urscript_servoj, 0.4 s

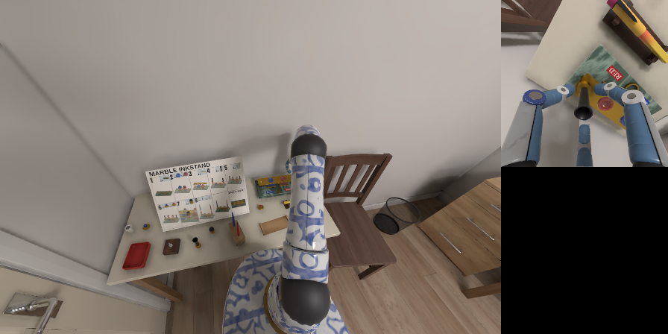R joints 20 53 -11 70 10 57 -129, 587 -253 912, 2 0 -100, -13 99 -1, 34, tips 0 -25 146, 22 12 146, -22 12 147. Torso joints 571. Base. Camera 20 132 1598, 69 -16 -70, -23 -97 0
servoj([0.3461, 0.9237, -0.1836, 1.2258, 0.1786, 0.9920, -2.2558])
rq_move(194)
set_thumb([0.000, -0.025, 0.146])
set_index([0.022, 0.012, 0.146])
set_middle([-0.022, 0.012, 0.147])
set_torso([0.571])
set_base([0.000, 0.000, 0.0000])

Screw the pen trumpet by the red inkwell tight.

servoj([0.4021, 0.9552, -0.0900, 1.1904, 0.0936, 1.0097, -2.7200])
rq_move(193)
set_thumb([0.000, -0.024, 0.146])
set_index([0.022, 0.013, 0.146])
set_base([0.000, 0.000, 0.0001])
